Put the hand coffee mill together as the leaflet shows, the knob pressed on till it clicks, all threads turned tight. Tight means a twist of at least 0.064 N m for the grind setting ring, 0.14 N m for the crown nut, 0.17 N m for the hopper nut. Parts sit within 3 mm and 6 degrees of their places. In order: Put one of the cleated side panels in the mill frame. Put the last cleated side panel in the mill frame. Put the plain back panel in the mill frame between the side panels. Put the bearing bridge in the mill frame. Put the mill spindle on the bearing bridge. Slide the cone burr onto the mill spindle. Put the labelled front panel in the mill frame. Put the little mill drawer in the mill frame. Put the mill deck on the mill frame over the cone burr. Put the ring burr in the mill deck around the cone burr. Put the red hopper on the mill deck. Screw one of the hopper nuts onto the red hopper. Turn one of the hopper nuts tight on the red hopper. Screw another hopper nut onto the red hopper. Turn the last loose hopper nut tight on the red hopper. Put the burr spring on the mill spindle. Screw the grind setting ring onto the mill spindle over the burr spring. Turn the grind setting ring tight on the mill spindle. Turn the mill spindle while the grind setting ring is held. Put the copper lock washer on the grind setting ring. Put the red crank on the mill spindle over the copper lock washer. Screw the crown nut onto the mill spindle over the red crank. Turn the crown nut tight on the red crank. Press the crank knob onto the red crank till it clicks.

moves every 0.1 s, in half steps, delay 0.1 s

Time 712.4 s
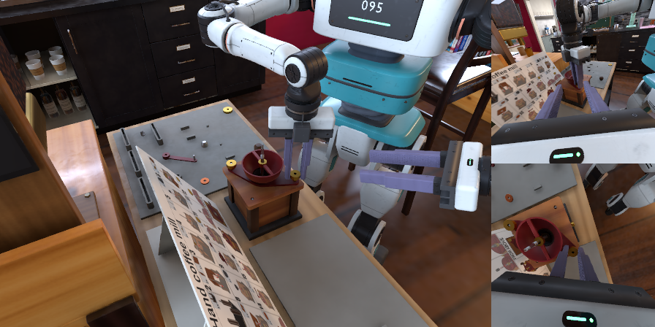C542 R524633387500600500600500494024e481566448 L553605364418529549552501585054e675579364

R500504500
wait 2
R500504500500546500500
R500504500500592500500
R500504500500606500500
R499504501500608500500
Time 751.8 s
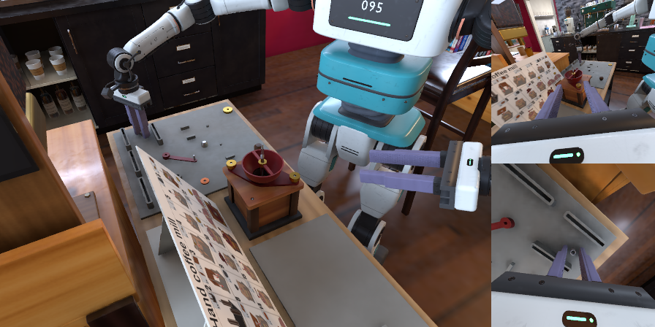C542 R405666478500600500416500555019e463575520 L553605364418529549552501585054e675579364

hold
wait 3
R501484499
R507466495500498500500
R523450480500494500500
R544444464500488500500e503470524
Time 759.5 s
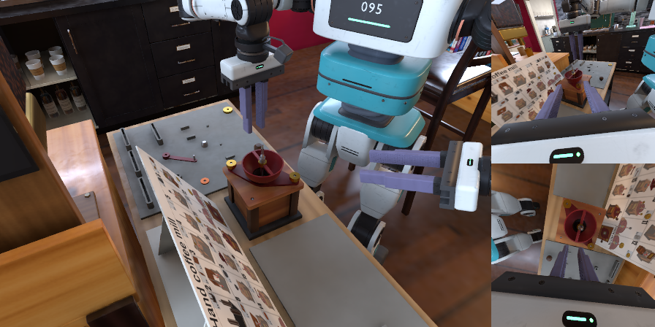C542 R500613409500600499416500446030e465560475 L553605364418529549552501585054e675580364

R471542595503482500500
R470542592501482499500
R472540593501482499500
R471540595501482501500
R471540595501484501500
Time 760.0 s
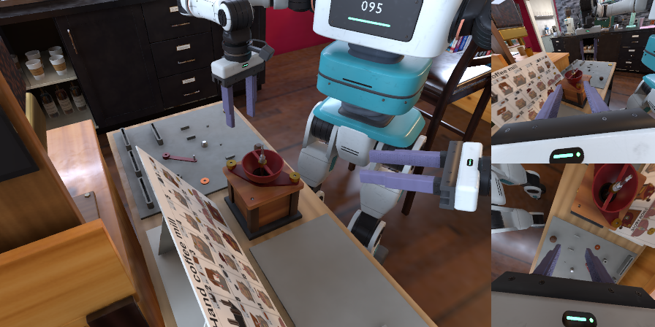C542 R492625436501600499427500432062e460564504 L553605364418529549552501585054e675580364

R472542593503484500500
R472542593503482500500
R471540595500482500500
R471540595500482500500
R472540593503482500500
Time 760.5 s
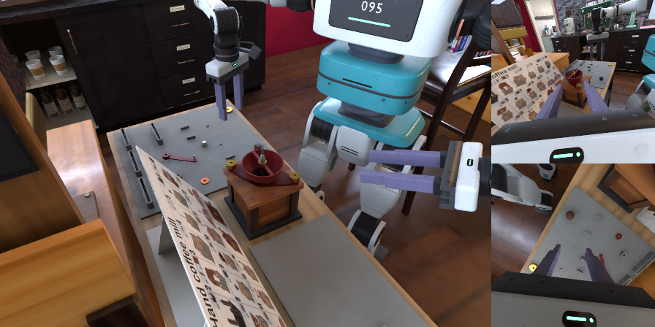C542 R484636462500600499440499420062e468565535 L553605364418529549552501585054e675580364

R473540592503482500500
R478540596500482500500
R485538597500482500500
R492538598501484501500e574468564
R498538598501484501500
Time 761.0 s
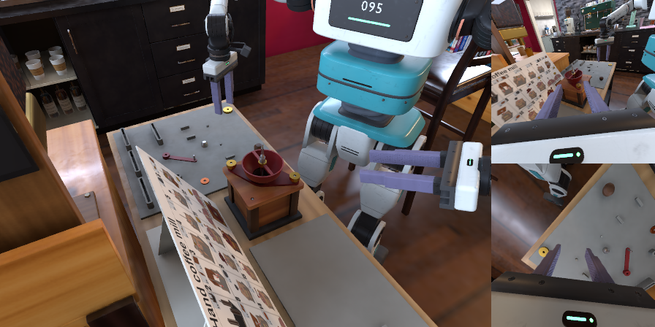C542 R478647488500600500454500411062e486557559 L553605364418529549552501585054e675580364

R503536595500484500500
R504534588500486500500
R504532563501488501500
R502530534
R499522513
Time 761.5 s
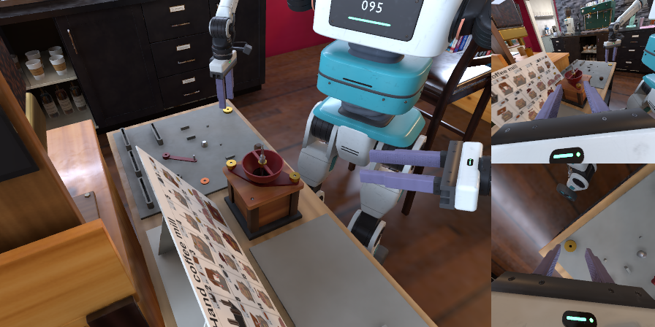C542 R478657512500600500467500405062e502548569 L553605364418529549552501585054e675579364

hold
hold
hold
R504514496
R504528493499498499500
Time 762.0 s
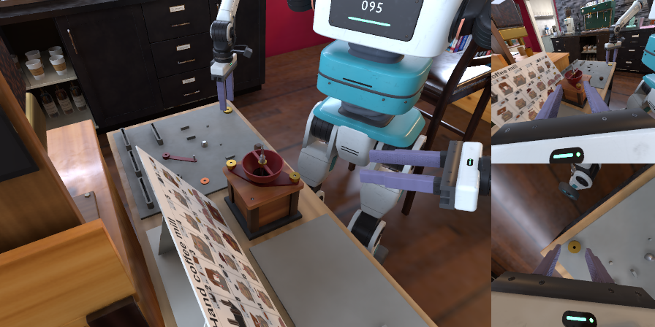C542 R478660514499600500468500405062e501548569 L553605364418529549552501585054e675579364

R501528496
R501522499
R501512501
Re501506501
hold
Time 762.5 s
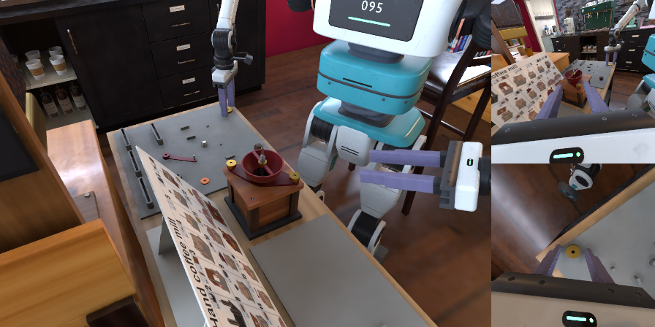C542 R479666513500600500469500405062e497550567 L553605364418529549552501585054e675579364

R499498499500500500460
R500500500500500500460
R500500500500500500460
R500500500500500500460
R500500500500500500463
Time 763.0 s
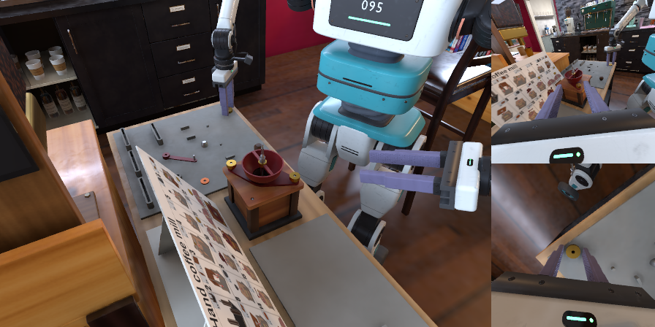C542 R479666513500600500469500405037e497550567 L553605364418529549552501585054e675579364

hold
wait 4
R500484497 L488504508
R500468492 L475510515
R498462466500494500500 L460514526
R498460436500488500500 L448518531
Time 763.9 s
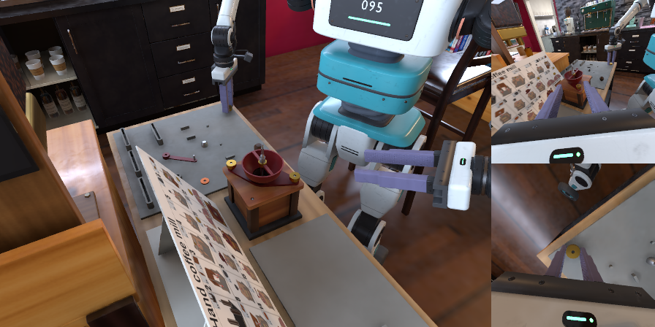C542 R479663512500600500469500405035e499549568 L550606366418529550552501585054e674581364

R500460416501486499500 L438522536
R501460409500484500500 L437524537
R503458405500484500500 L437524540500498500500
R507458406500484500500 L438522538
R511458407500482500500 L441522535
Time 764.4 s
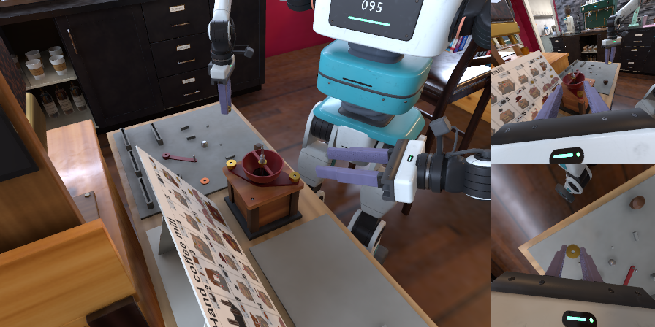C542 R479651490500600500482500402035e486556559 L534612376418529550552500585054e662589360

R517456407499482499500 L445520531
R521456408499484499500 L459514525
R525456410500484500500 L475508515
R527456411499482501500e450512403 L489506506
R527456411497482500500
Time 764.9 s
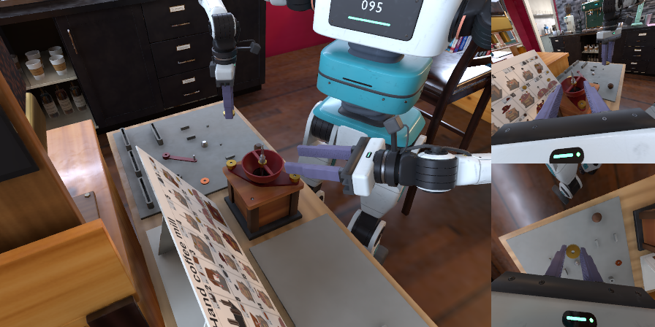C542 R484639464500600501498501400035e469565537 L521617384418529549552500586054e651595358

R527456411499482499500 L500500500
R528456409500482500500
R528456409500484500500
R527456411499484499500
R527456411497482500500
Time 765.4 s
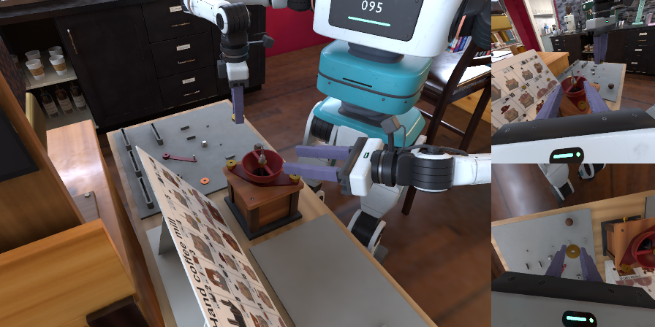C542 R492627440500600501515501401035e460565507 L520617384418529549551500586054e650595358

R527456411497482500500
R527456411500482500500e514474404 Le500500500
R527456411500482500500
R527456411497482500500
R527460411497484500500
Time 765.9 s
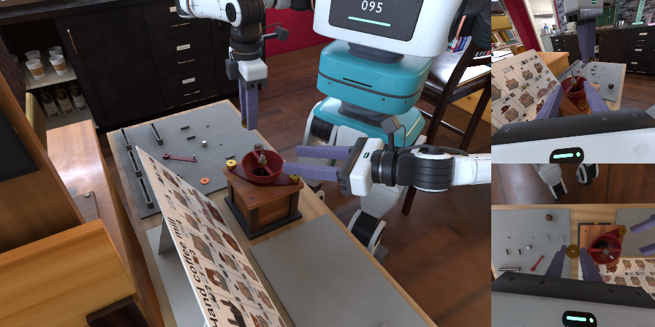C542 R499615415501600501532501405035e463559479 L520617384418529549551500586054e650595358

R526472415497484500500
R523486427497486500500
R515502451499490501500
R506514476
R501512490
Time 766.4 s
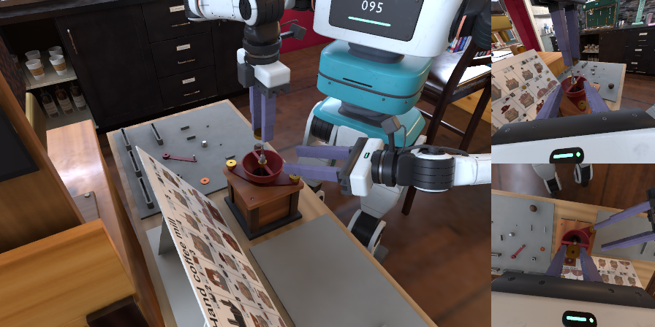C542 R506609394500600501545501411035e472556460 L520617384418529549551500586054e650595358

hold
hold
R499512501499500499500
R499522501
R500526500
